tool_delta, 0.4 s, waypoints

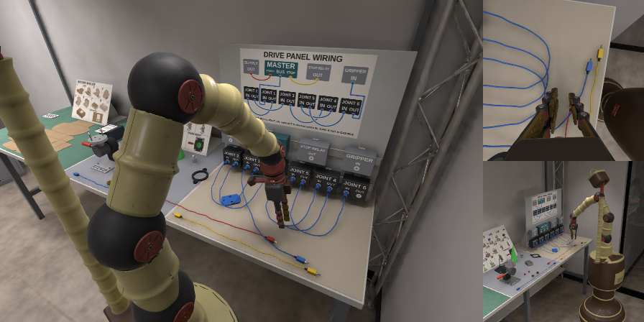R 125 642 622, 18 98 -4, -28 1 -96, 24. Base. Camera 736, -1 54 84, 100 3 0

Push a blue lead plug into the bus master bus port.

R555573530493500531500 B500500500
